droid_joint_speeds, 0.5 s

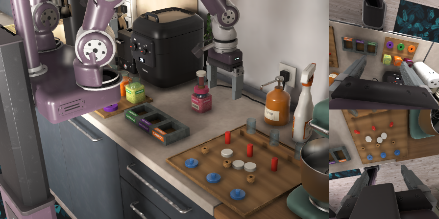R joints 30 19 16 110 0 35 -30, 375 -366 318, -1 0 -100, 0 -100 0, 94. L joints 11 7 10 130 0 34 -11, 340 242 355, -1 0 -100, 0 100 0, 94. Torso joints 963. Base. Camera -498 -1310 914, 51 73 -46, 81 -59 -5

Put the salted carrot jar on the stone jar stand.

[-0.02, 0.04, -0.01, -0.04, -0.01, 0.02, 0.03, 0.00, -0.01, 0.05, 0.00, -0.05, 0.00, 0.01, 0.01, 0.00, 0.000, -0.003, 0.000, -0.002]
